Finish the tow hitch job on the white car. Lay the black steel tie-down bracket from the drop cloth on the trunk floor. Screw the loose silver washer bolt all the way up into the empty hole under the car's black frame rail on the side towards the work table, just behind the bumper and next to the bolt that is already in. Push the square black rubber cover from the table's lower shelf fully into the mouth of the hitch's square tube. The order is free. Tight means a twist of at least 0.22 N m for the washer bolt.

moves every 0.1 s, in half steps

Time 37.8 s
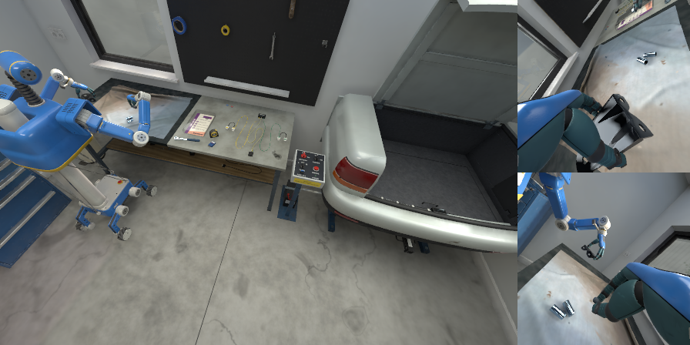C551 R269762608463591520421458544000t516537625i516557626m507545563e313767519 L163770636493600496419492442081t515499625i521402625m504403625e098769581

L477482452e459488478
L486488468e472488486
L492492483e482490493
hold
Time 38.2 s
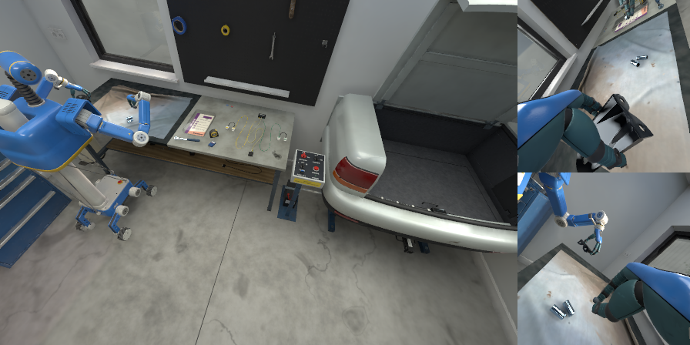C551 R269763608464591520421458544000t516537625i516557626m507545563e313767519 L159768629493600495419491442081t515499625i521402625m504403625e092767578

Rt500509498
hold
hold
E492498
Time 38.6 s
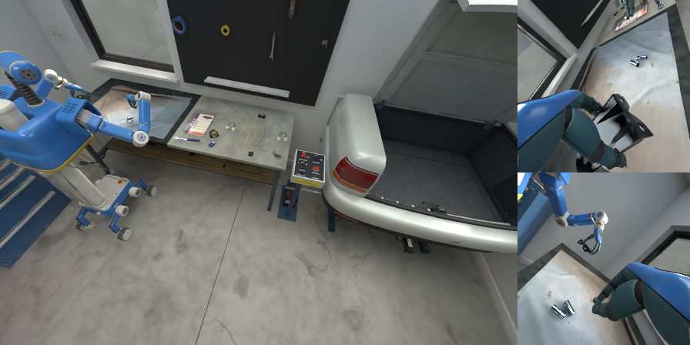C551 R269763608464591520421458544000t515537625i516557626m507545563e313767519 L159768629493600495419491442081t515499625i521402625m504403625e091766578

E471492
E438483
E404473
E377466
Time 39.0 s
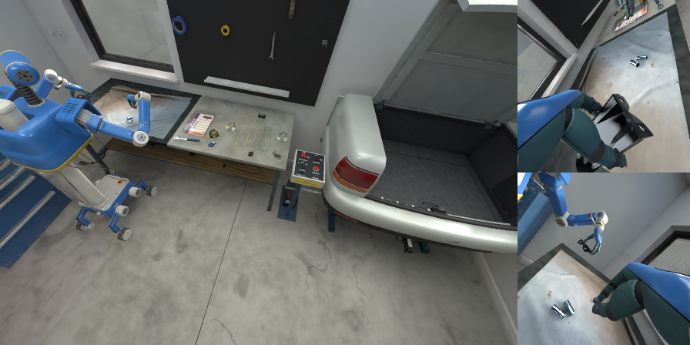C551 R269763608464591520421458544000t515537625i516557626m507545563e313767519 L159768629493600495419491442081t515499625i521402625m504403625e091766578

E362462
E362462
E376465
E404473
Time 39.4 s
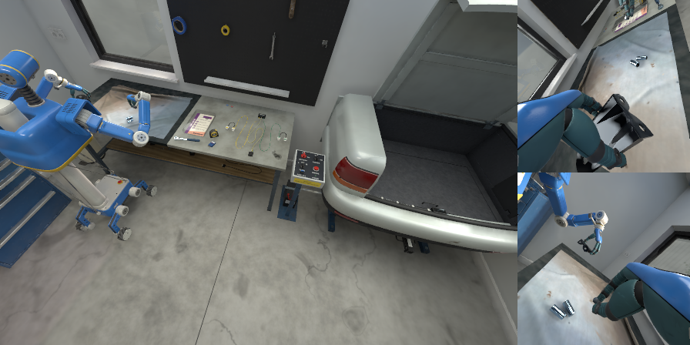C551 R269763608464591520421458544000t515537625i516557626m507545563e313767519 L159768629493600495419491442081t515499625i521402625m504403625e091766578

E440483
hold
hold
hold
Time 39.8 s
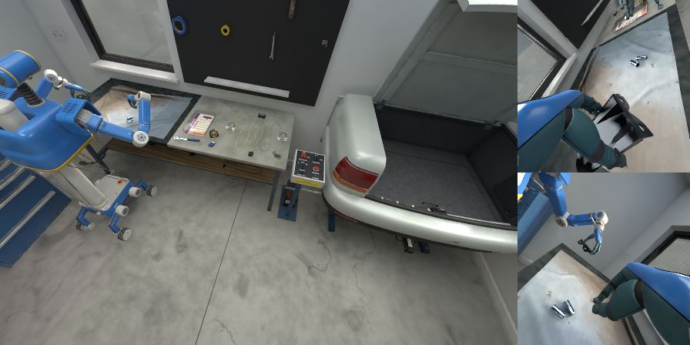C551 R269763608464591520421458544000t515537625i516557626m507545563e313767519 L159768629493600495419491442081t515499625i521402625m504403625e091766578

hold
hold
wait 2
B499498500
B497494500
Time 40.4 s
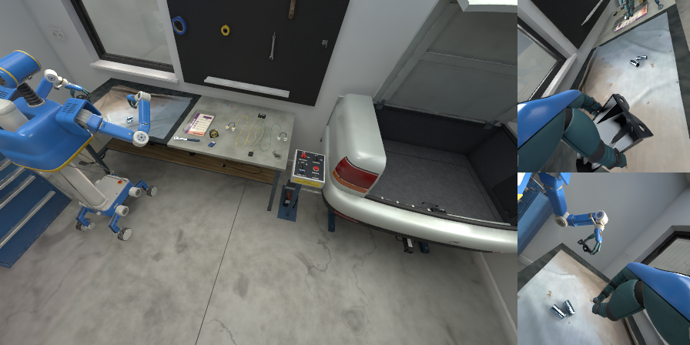C551 R270763608464591520421459544000t515537625i516557626m507545563e313767519 L159768629493600495419491442081t515499625i521402625m504403625e092766577

B494490500
B492485499
B489481499
B487477499
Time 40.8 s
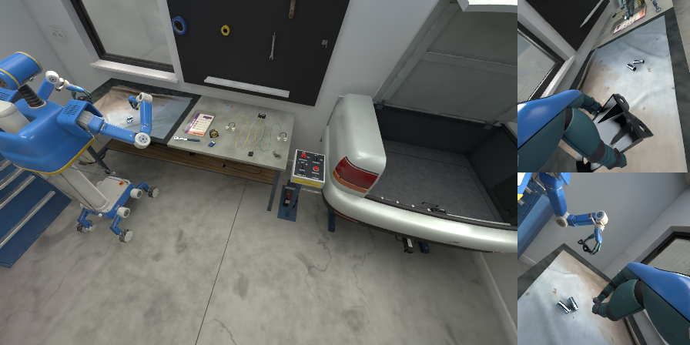C551 R275762603464591520421459544000t515537625i516557626m507545563e318767515 L165768624493600495419491442081t515499625i521402625m504403625e097766574

B484473500
B482469499
B480466499
B479462499
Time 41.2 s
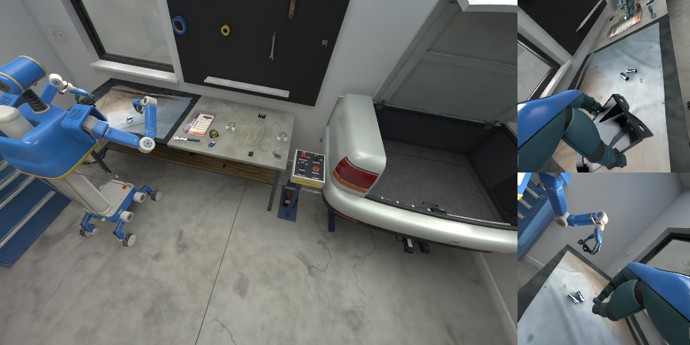C551 R287763593464591520421459545000t515537625i516557626m507545563e329767505 L177768614493600495419491442081t515499625i521402625m504403625e108766564

B476458499
B474455498
Rt502509497i501493498 B472452498
B471449499
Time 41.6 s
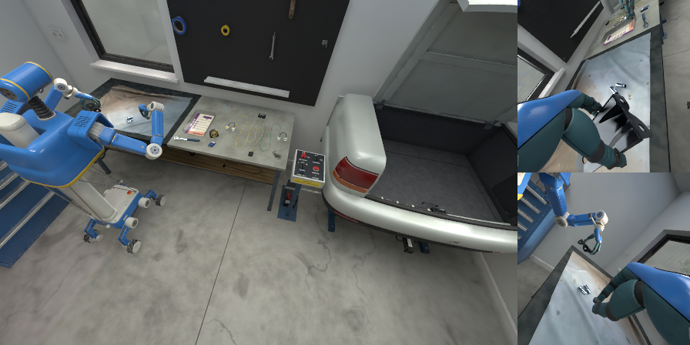C551 R304763578464591520421459545000t516537625i516557626m507545563e345767490 L194768600493600495418491443081t515499625i521402625m504403625e124766551

B469445499
B468444498
B466441498
B465440498
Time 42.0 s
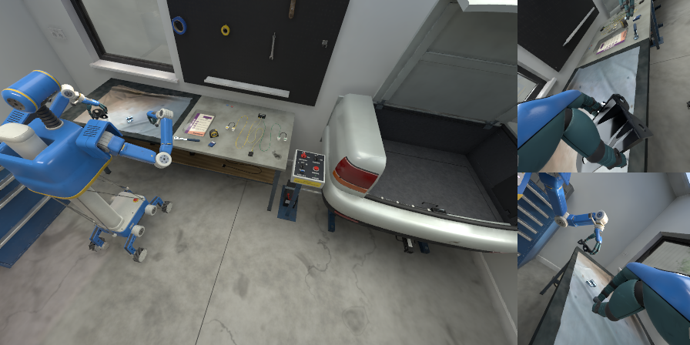C551 R325763559464591521421459545000t516538625i516558626m507545563e365767472 L215768582493600495418491443081t515499625i521402625m504403625e144766533

B464438498
B464436498
B463434498
B462433498
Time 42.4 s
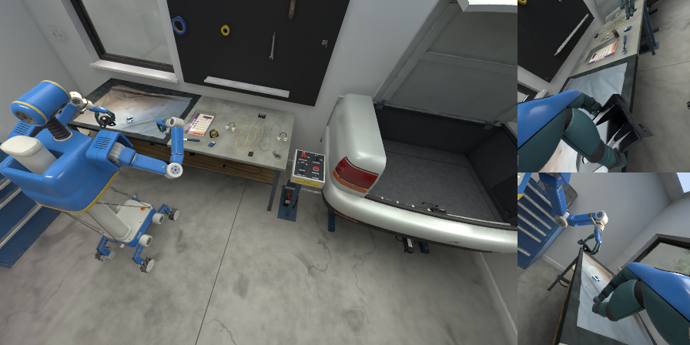C551 R348763538464591521421459546000t516538625i516558626m507545563e388767451 L239768561493600495418491444081t515499625i521402625m504403625e167766514

B460432498
B460431498
B460430498
B461431498
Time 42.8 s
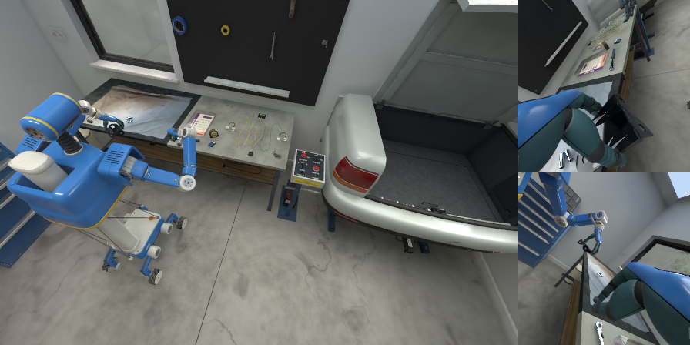C551 R374762515464591521422458546000t516538625i516558626m507545563e412767428 L264768539493600495418491444081t515499625i521402625m504403625e192766492

B461432498
Rt500507497i501491497 B462433497
B462433497
B462434498
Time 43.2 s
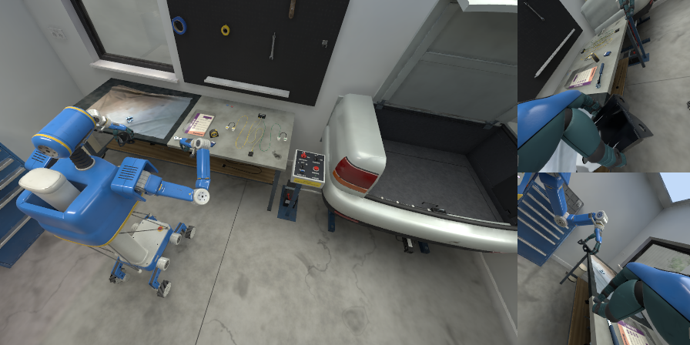C551 R398763493464591521422458547000t516537624i516557626m507545563e436767405 L289768518493600495417491445081t515499625i521402625m504403625e217766471

B463436498
B464437498
B465438498
B466441498
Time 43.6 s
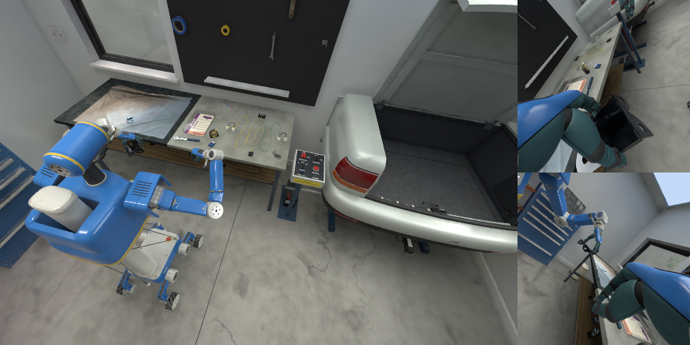C551 R421763472464591522422458547000t515537624i516557626m507545563e458767384 L311768497493600495417491445081t515499625i521402625m504403625e239766451

B467443498
B469447499
B471448499
B473452498
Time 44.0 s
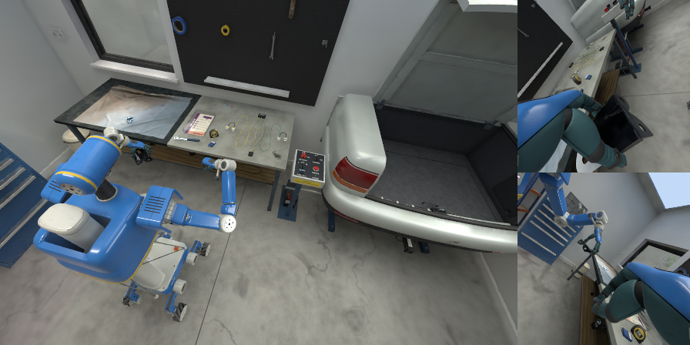C551 R440763454464591522423458548000t515537624i516557626m507545563e477767365 L331768480493600495417491446081t515499625i521402625m504403625e259766433

B475455498
B476459499
B478462499
B480466499
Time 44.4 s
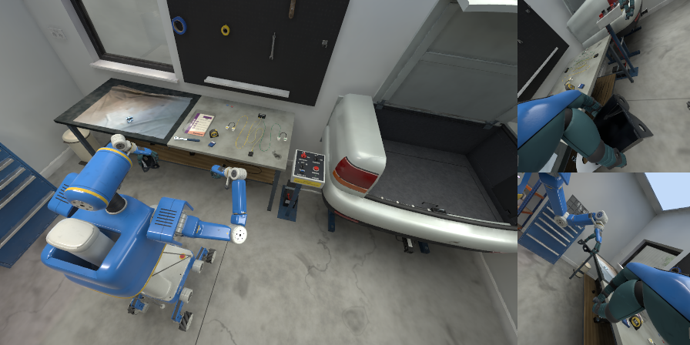C551 R455763440464591522423458548000t515537624i516557626m507545563e492767351 L346768466492600495416491446081t515499625i521402625m504403625e274766419

B482469499
B484473499
B487477499
B490481499
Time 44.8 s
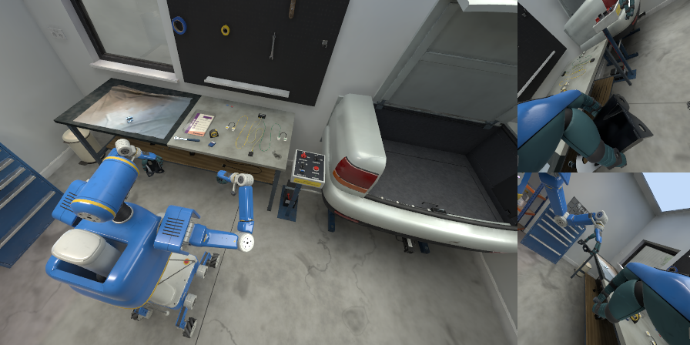C551 R464763432464591522423458548000t515537624i516557626m507545563e502767341 L355768458492600495416491446081t515499625i521402625m504403625e283766410

B492485500
B494490500
B497495500
B499498500
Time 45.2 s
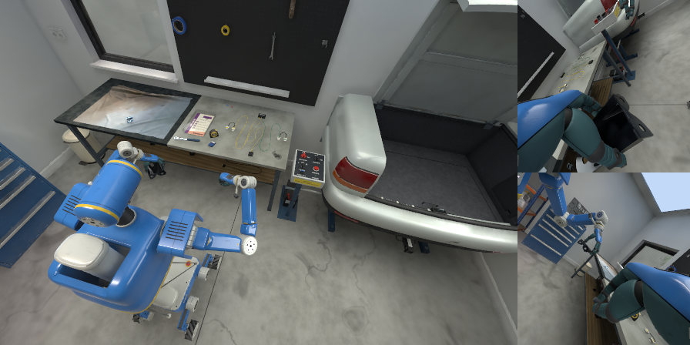C551 R467763429464591522423458548000t515537624i516557626m507545563e506767338 L358768455492600495416491446081t515499625i521402625m504403625e287766407

B500497500
B500493500
B500488500
B500484500
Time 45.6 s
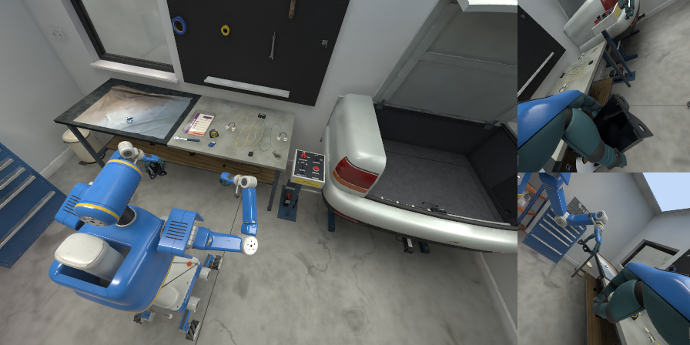C551 R469762428465591522423459548000t515537624i516557626m507545563e508767337 L360768455493600495416492446081t515499625i521402625m504403625e290766406

B500480501
B500476501
B499472501
B499468500
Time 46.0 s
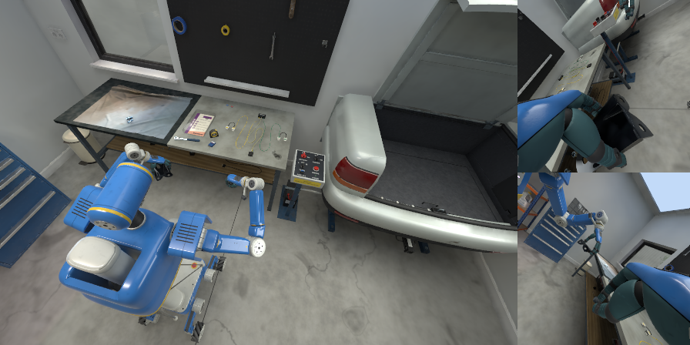C551 R479763426465591522423459548000t515537624i516557626m507545563e517767335 L370768452493600495416491446081t515499625i521402625m504403625e299766404

B500464501
B500461501
B500457501
B500453501
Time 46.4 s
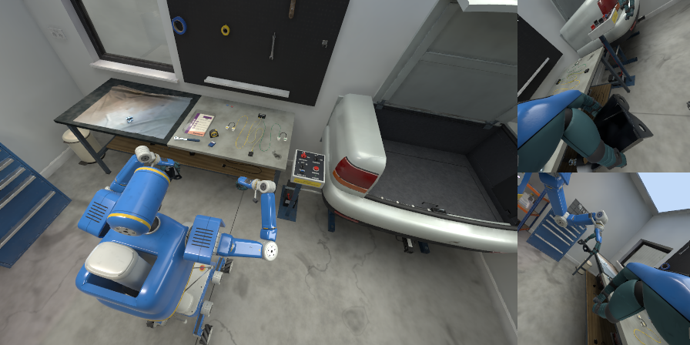C551 R495763422465591522423459548000t515537624i516557626m507545563e533767331 L386768447493600495416491446081t515499625i521402625m504403625e314766400

B500450501
B499447501
B499444501
B500440501
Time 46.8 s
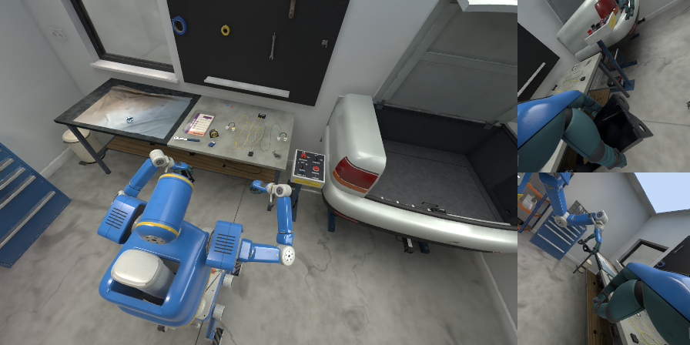C551 R517762416465591522422459548000t515537624i516557626m507545563e554767326 L407768442493600495417491446081t515499625i521402625m504403625e335766394

B500437501
B499435502
B499433502
B500430501
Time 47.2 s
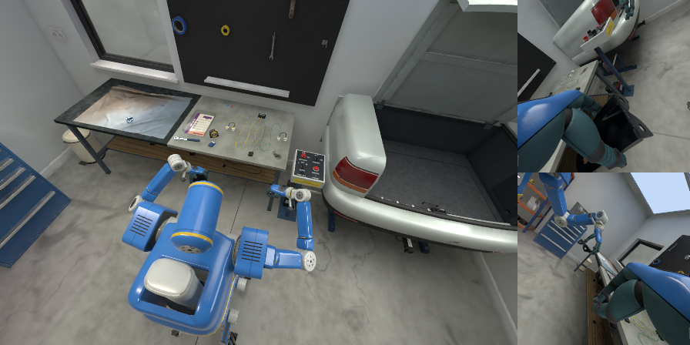C551 R543762410465591521422459547000t515537624i516557626m507545563e580767320 L433768435493600495417491445081t515499625i521402625m504403625e361766387

B500429501
B499427502
B499426502
B500423501
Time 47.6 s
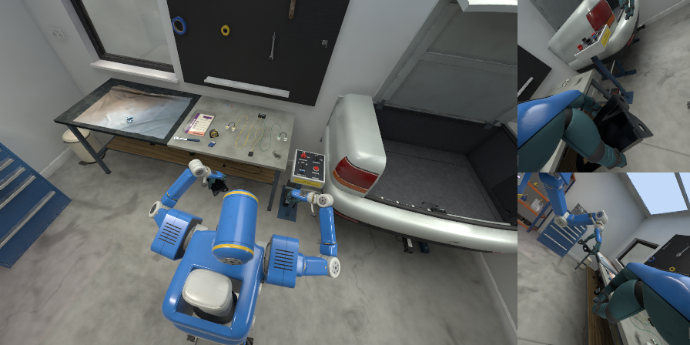C551 R572762403464591521422459547000t515537624i516557626m507545563e609767313 L462768428493600495417491445081t515499625i521402625m504403625e390766379

B500421501
B499421502
B499421502
B500421502
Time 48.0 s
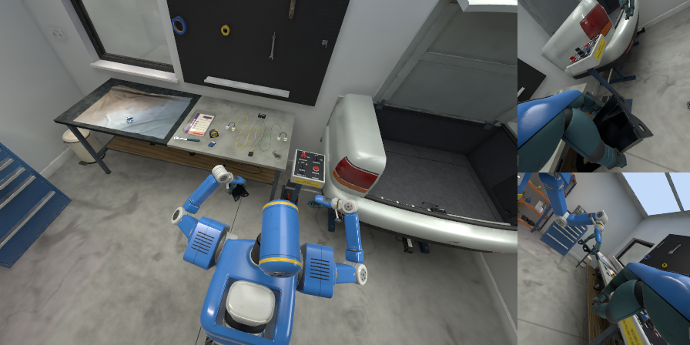C551 R604763396464591521422458547000t515537624i516557626m507545563e641767306 L494768420493600495417491444081t515499625i521402625m504403625e421766371

B500420502
B499421502
B499420501
B499420501
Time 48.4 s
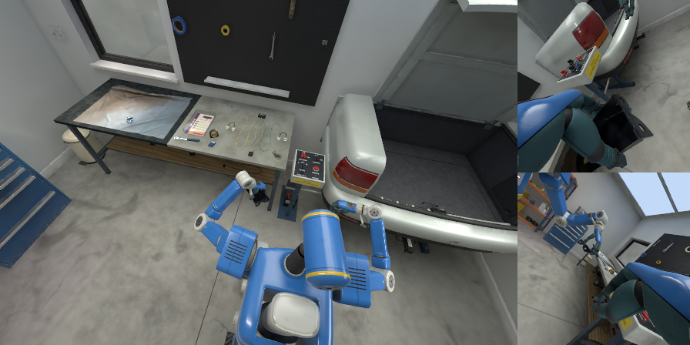C551 R635762389464591521422459546000t515537624i516557626m507545563e673767299 L525768412493600495418491444081t515499625i521402625m504403625e453766363

B500421502
B500423502
B500424501
B499425501
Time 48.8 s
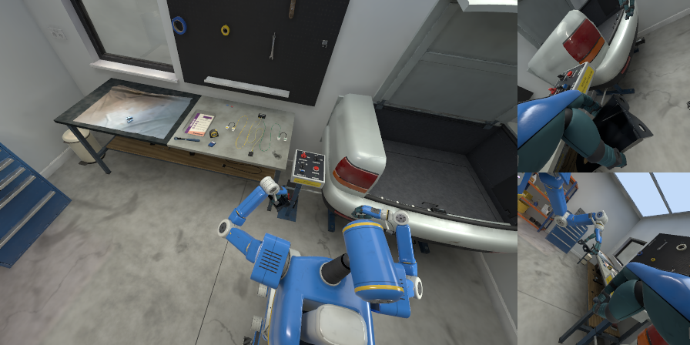C551 R666763382464591521421458546000t515537624i516557626m507545563e704767293 L557768405493600495418491444081t515499625i521402625m504403625e484766356

B499426502
B499429502
B500431501
B500433501
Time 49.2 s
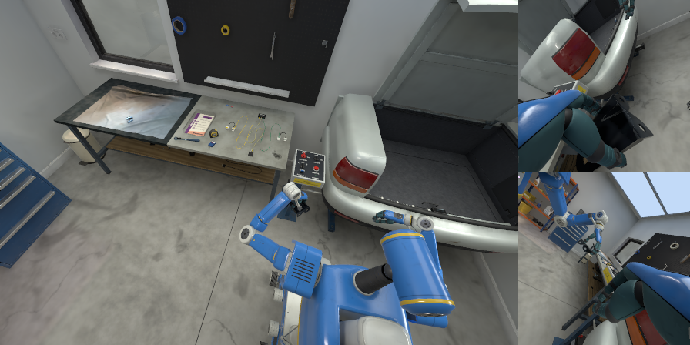C551 R695763376464591521421458545000t515537624i516557626m507545563e733767287 L585768398493600495418491443081t515499625i521402625m504403625e513766348

B500435502
B499437502
B499440501
B499444501
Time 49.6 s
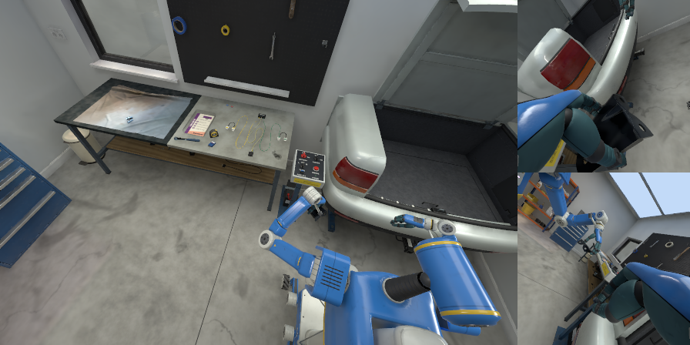C551 R720763370464591521421458545000t515537624i516557626m507545563e759767281 L610768392493600495418491443081t515499625i521402625m504403625e538766342

B500447501
B500449501
B500453501
B500457501
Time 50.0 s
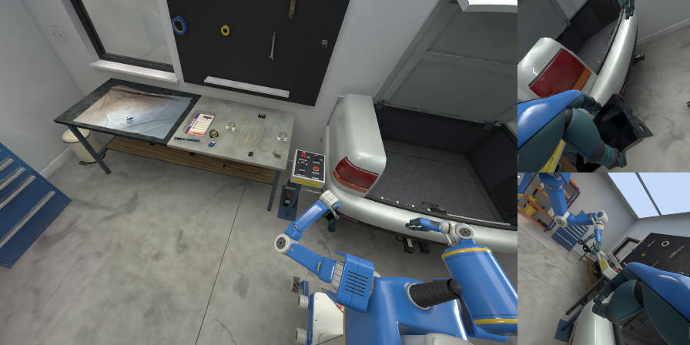C551 R739763366463591520421458545000t515537624i516557626m507545563e780767277 L629768388493600495419491443081t515499625i521402625m504403625e559766337

B500461501
B499464501
B499468500
B500472500
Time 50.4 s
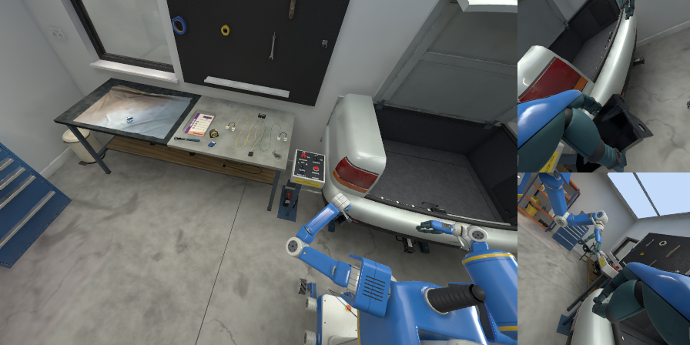C551 R753763363464591520421458545000t515537624i516557626m507545563e794767274 L643768385493600495419491443081t515499625i521402625m504403625e573766334

B500476501
B500480501
B500484500
B500489500
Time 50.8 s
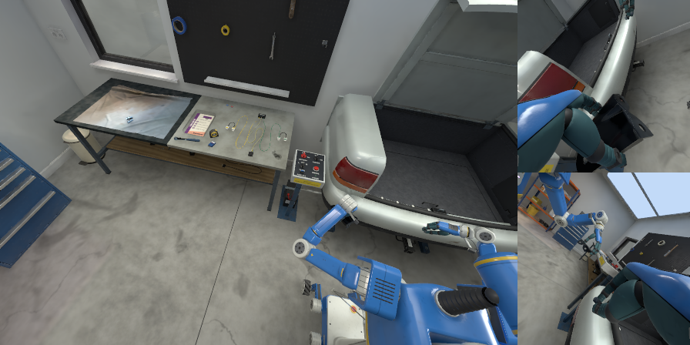C551 R761763362463591520421458545000t515537624i516557626m507545563e803767273 L651768383493600495419491442081t515499625i521402625m504403625e582766332

Rt499507498i501491497 B500493500
hold
hold
hold
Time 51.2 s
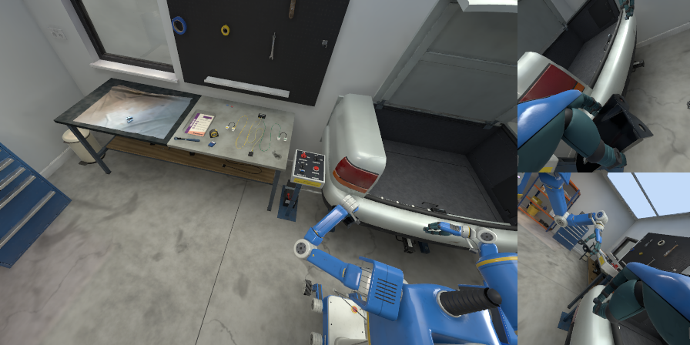C551 R762763362464591520421458545000t514536624i516556626m507545563e805767272 L652768383493600495419491442081t515499625i521402625m504403625e583766332

E507502
Rt501508498 E528507
E559515
E593524
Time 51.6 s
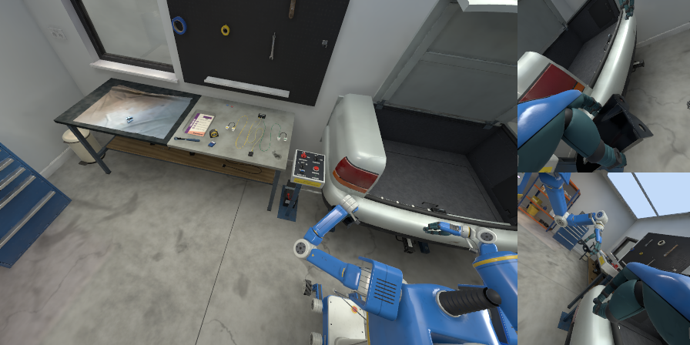C551 R762763362464591520421458545000t514536624i516556626m507545563e805767272 L651768383493600495419491442081t515499625i521402625m504403625e583766332

E622532
E643537
E651539
E647538
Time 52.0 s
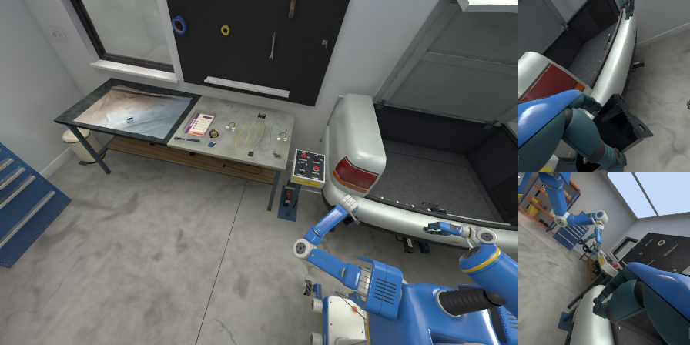C551 R762763362464591520421458545000t514536624i516556626m507545563e805767272 L651768383493600495419491442081t515499625i521402625m504403625e584766332

E630533
E603527
Rt502508498 E568517
hold
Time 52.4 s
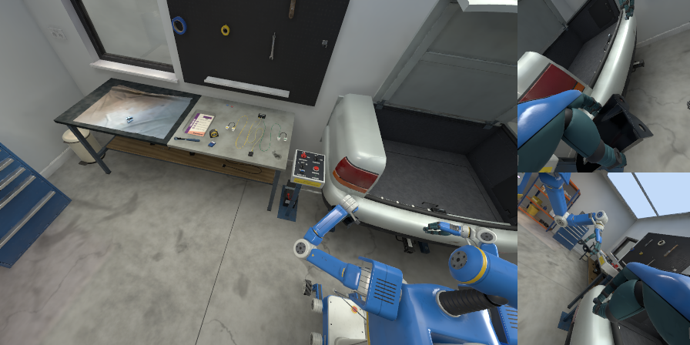C551 R762763362464591520421458545000t515536625i516556626m507545563e805767272 L651768383493600495419491442081t515499625i521402625m504403625e584766332

hold
hold
hold
hold
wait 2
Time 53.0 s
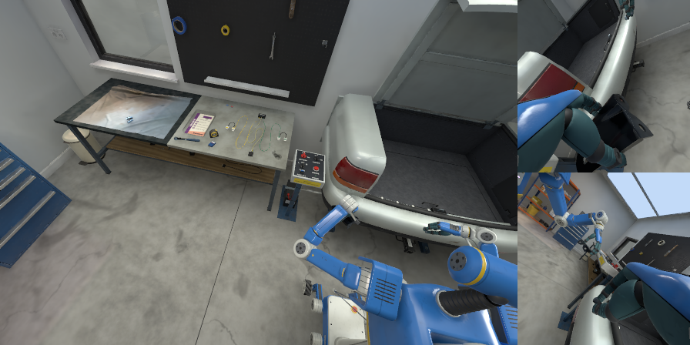C551 R762763362464591520421458545000t515536625i516556626m507545563e805767272 L651768383493600495419491442081t515499625i521402625m504403625e584766332

B501496500
B504488500
B507477500
B510465499
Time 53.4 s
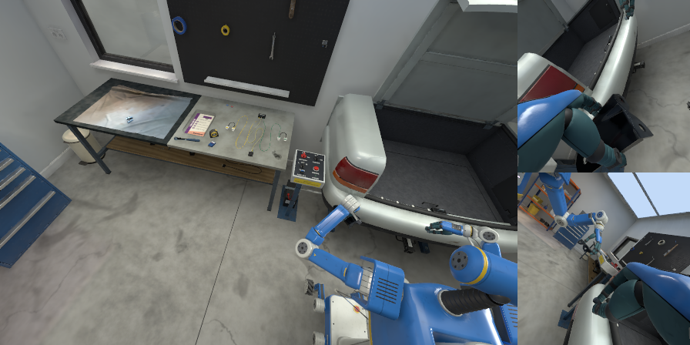C551 R766762363464591520420459545000t515536625i516556626m507545563e809767273 L656768384494600495419492442081t515499625i521402625m504403625e588766332

B513455499
B516448499
B518441499
B519437499
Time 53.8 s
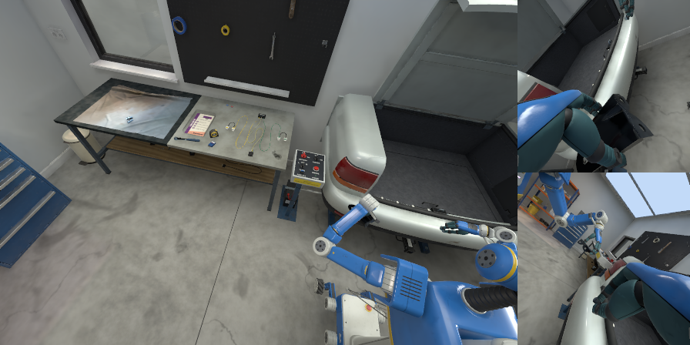C551 R792763364464591520421458545000t515536625i516556626m507545563e831767274 L682768386493600495418491443081t515499625i521402625m504403625e611766335

B519435499
B520434498
B520434498
B519437499
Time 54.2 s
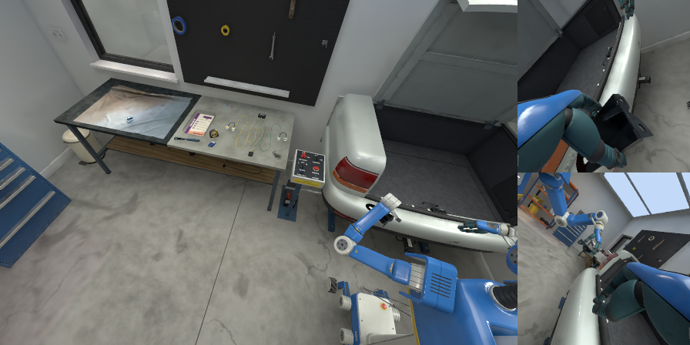C551 R821763366464591521421458545000t515536625i516556626m507545563e860767276 L711768388493600495418491443081t515499625i521402625m504403625e639766337

B517444499
B515450499
B512460499
B509469499
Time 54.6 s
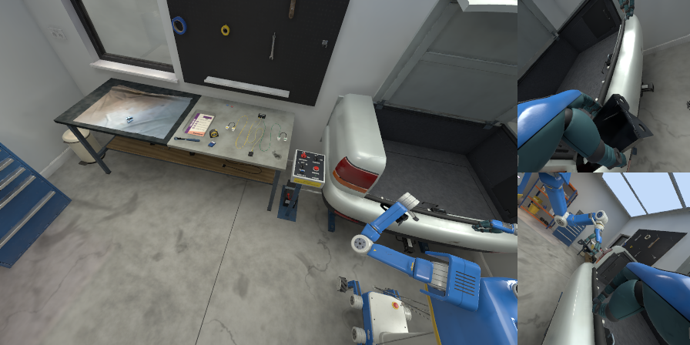C551 R842763368463591521421458545000t515536625i516556626m507545563e882767278 L732768390492600495418491443081t515499625i521402625m504403625e661766339

B506480499
B503491500
B508497500
B521498500
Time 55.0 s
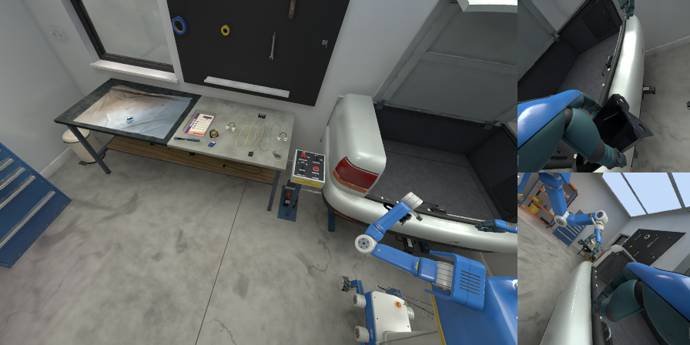C551 R845762369464591521421458545000t515536625i516556626m507545563e888767279 L736767391493600496418492443081t515499625i521402625m504403625e667767340

B537495500
B549493500
B557492500
B558492500
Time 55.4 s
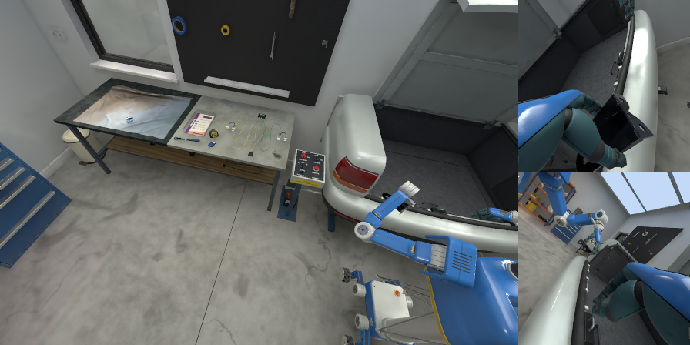C551 R853763390464591521421458546000t515536625i516556626m507545563e894767296 L743768412493600495418491443081t515499625i521402625m504403625e673766358

Rt502509498i501492498 B552493500
B541494500
B526497500
hold
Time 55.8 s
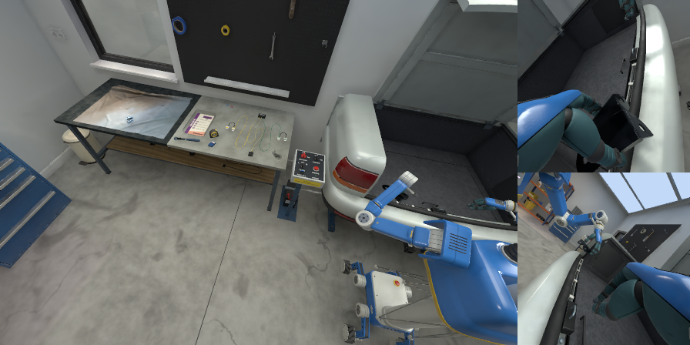C551 R859763404464591520421458546000t516537625i516557626m507545563e900767313 L749768427493600495418491443081t515499625i521402625m504403625e679766375

hold
hold
hold
hold
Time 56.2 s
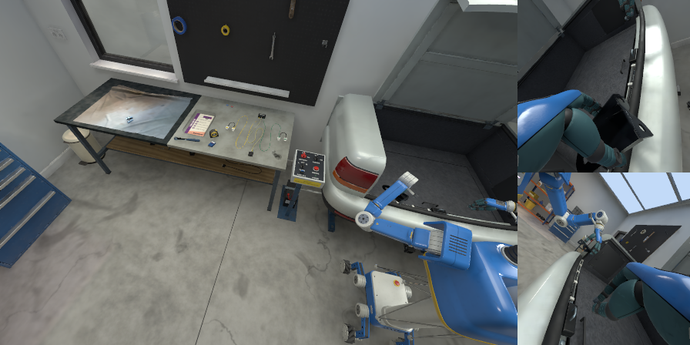C551 R858762403464591521421458545000t516537625i516557626m507545563e900767313 L748768425493600495418491443081t515499625i521402625m504404625e679766375

hold
hold
hold
hold
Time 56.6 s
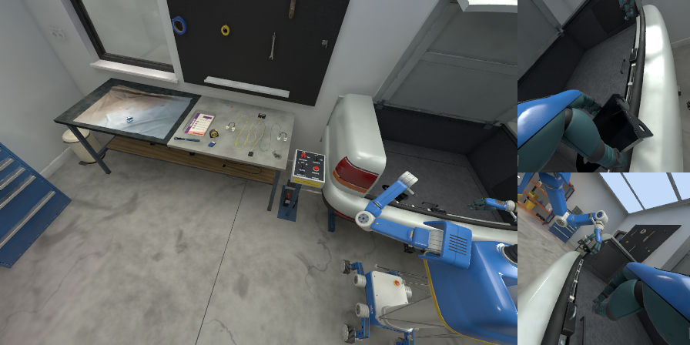C551 R858762403464591521421458545000t516537625i516557626m507545563e900767313 L748768425493600495418491443081t515499625i521402625m504404625e679766375

hold
hold
L506498504
L516502510
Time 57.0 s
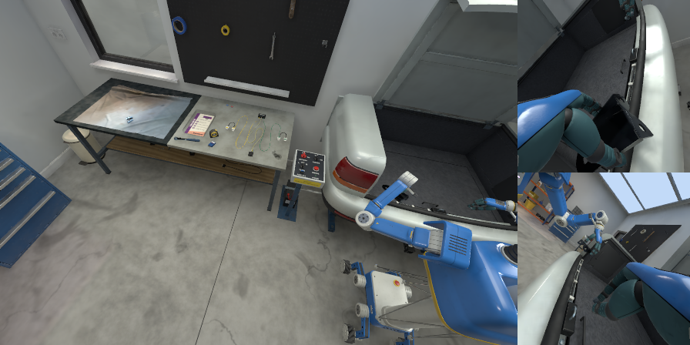C551 R858763403464591521421458546000t516537625i516557626m507545563e900767313 L749768426493600495418491443081t515499625i521402625m504404625e680766375

L532508524
L546514539500498500500
L560520553
L571524561502496499500
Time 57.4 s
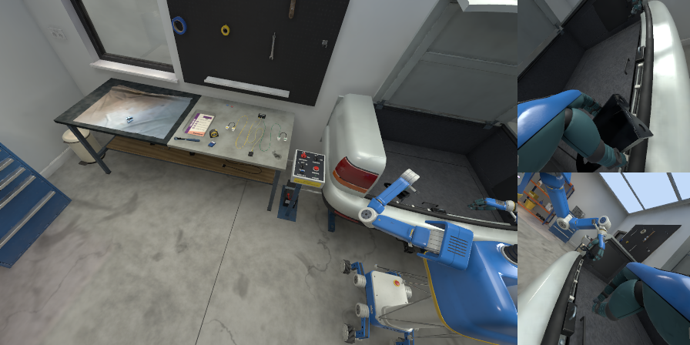C551 R858763403464591521421458546000t516537625i516557626m507545563e900767313 L758772434493600494419491443081t515499625i521402625m504404625e686766381

L577526565
L579526566502496499500
L579526566
L579528566502496499500
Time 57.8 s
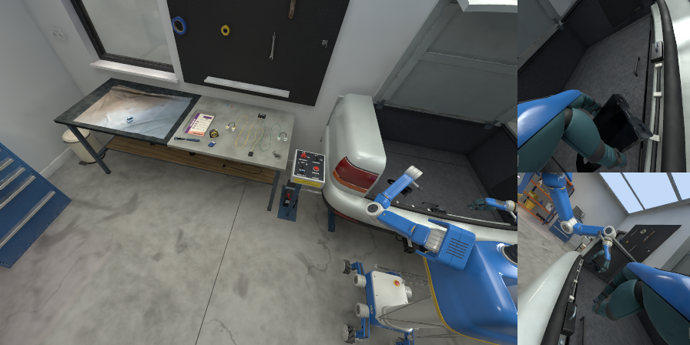C551 R858763403464591521421458546000t516537625i516557626m507545563e900767313 L772778447493600494420491441081t515499625i521402625m504403625e698766389

L580528567
L578528566
L575526565502498499500
L570528564
